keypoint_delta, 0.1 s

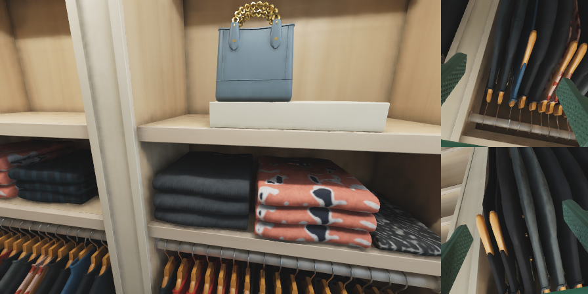R 282 518 72, 6 93 37, -99 0 17, 104. L -463 458 152, 14 74 65, -98 0 21, 104. Base. Head 10 14. Camera 1898, 0 25 97, 100 0 0

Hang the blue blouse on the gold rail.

R500500500 L500500500 B499484498 E500500
